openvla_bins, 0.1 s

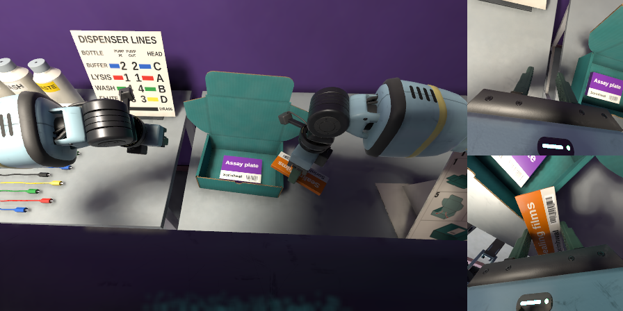R 176 40 536, 0 57 82, 60 -66 45, 57. L -221 -43 556, 0 6 100, 100 8 0, 45. Base. Head 2 56. Camera 591, 0 -56 -83

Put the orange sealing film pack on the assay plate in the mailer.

116 126 130 128 120 117 128 128 128 128 128 128 128 105 128 128 128 128 128
